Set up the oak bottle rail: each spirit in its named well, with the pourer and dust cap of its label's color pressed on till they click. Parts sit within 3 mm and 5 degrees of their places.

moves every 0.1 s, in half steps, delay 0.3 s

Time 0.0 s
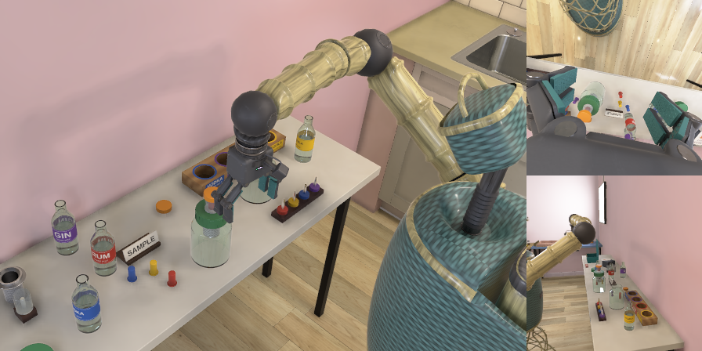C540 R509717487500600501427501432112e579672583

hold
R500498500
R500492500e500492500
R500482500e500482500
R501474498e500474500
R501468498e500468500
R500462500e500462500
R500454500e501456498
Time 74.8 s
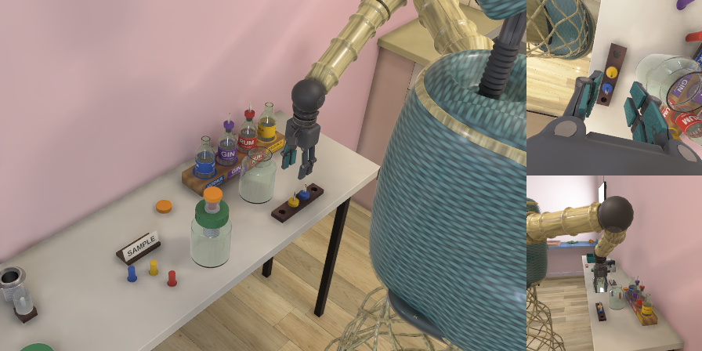C540 R546765580500600500426500567048e617649660

hold
R498504499
R498500499
hold
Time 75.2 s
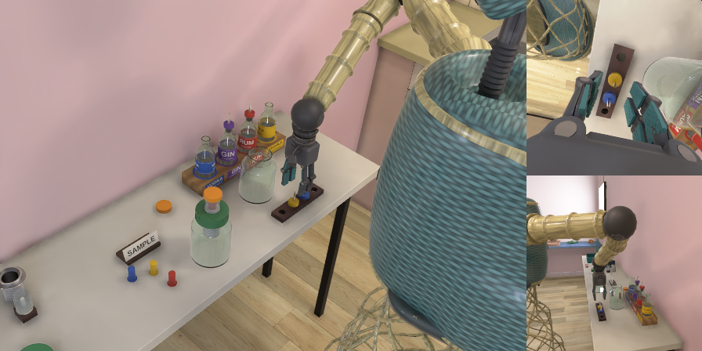C540 R547776579500600499426501567048e611656660

R500500500
R500514500
R500532500
R499546502
R497552503e484538497
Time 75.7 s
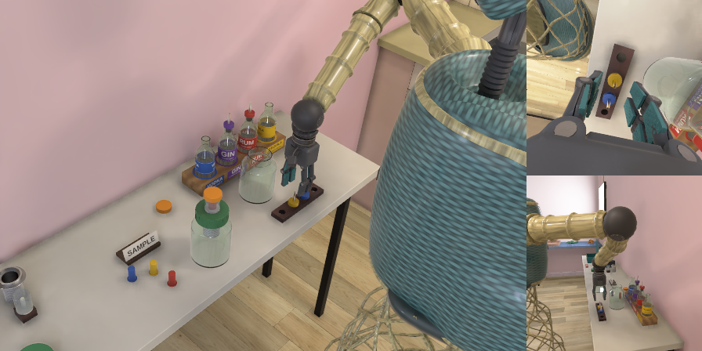C540 R547777579500600499426501567048e611657660

R500548500
R501538498
R500524497
R500514497500500500460
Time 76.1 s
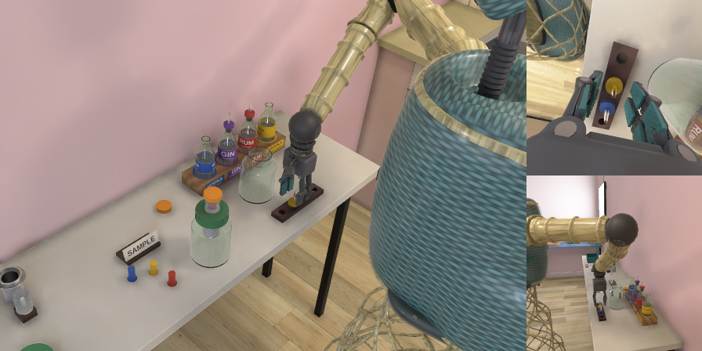C540 R547787579501600499426501567048e607662660

R500508500500500500460
R500504500500500500460
R500502500500500500490
R500502500500500500490
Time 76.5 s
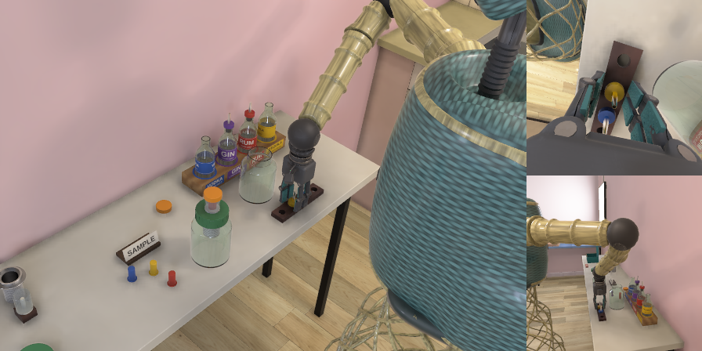C540 R547792579500600499425501567042e605666659

R500502500500500500490
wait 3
R500492500
R500478500
R500454503
R502432507
R503414518e550452506
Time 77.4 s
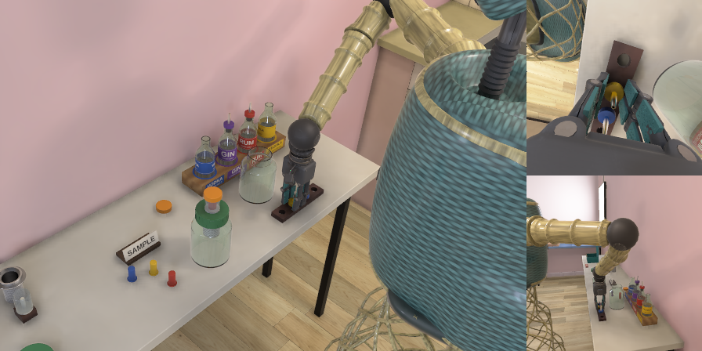C540 R547792579500600499425501567029e605666659

R504408532e567448508
R504418556e587458509
R506434576e597468507
R502450592e598478506
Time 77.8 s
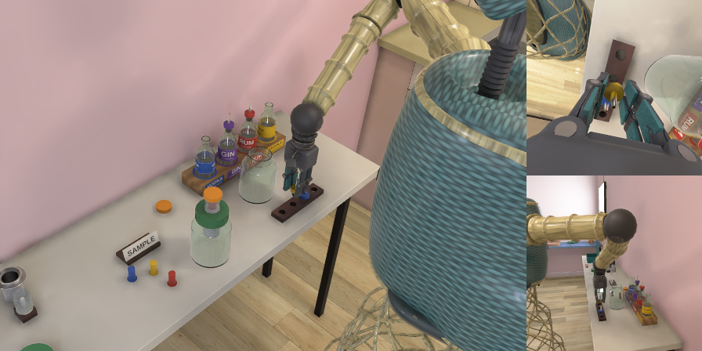C540 R547778581500600499425501567029e613657660

R497460598503500500500e590492503
R492464601e572496499
R485466600
R476466598
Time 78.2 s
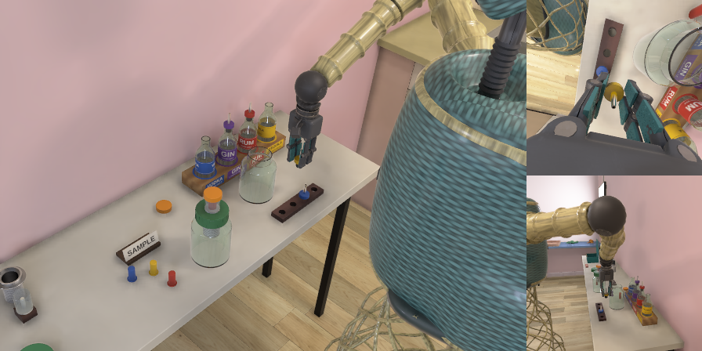C540 R548763596500600498425501567029e633650662

R469466594
R461466594
R456468591
R450470586
